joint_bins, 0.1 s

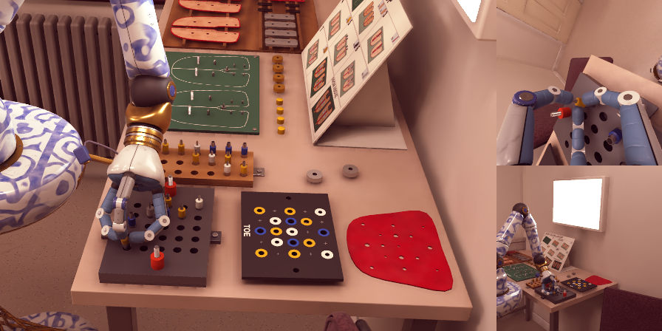R joints -22 34 -18 137 -65 48 -17, 344 -173 45, -9 -80 -59, 7 59 -81, 15, tips 0 -19 133, 13 6 133, -13 6 132. Torso joints 532. Base. Camera 513 -882 702, 1 81 -58, 100 1 4

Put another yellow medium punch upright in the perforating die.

128 128 128 128 128 128 128 0 128 128 128 128 128 128 128 128 128 128 128 128 128
